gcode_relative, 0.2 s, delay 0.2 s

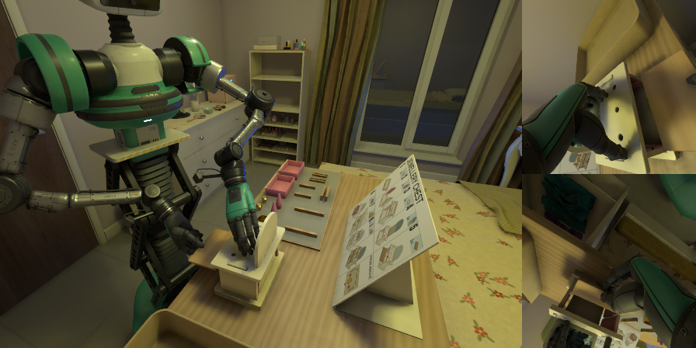R 365 -92 59, 99 15 0, 0 1 -100, 0, tips 16 39 124, 25 53 125, 7 54 125, -10 41 58, -21 38 54. L 488 -26 121, 30 20 -93, -59 81 -1, 96, tips 14 11 123, 20 -105 124, 4 -104 125, -12 -105 122, -27 -102 103. Base. Camera 840 -407 575, -55 69 -46, 78 62 -1

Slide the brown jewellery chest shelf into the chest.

T1 G91 G1 X0.0 Y0.0 Z0.0 A0.0 B0.0 C0.0 S0.4
T2 G91 G1 X0.0 Y0.0 Z0.0 A0.0 B0.0 C0.0 S85.3
T2 M100 (little) -0.3 2.4 1.1
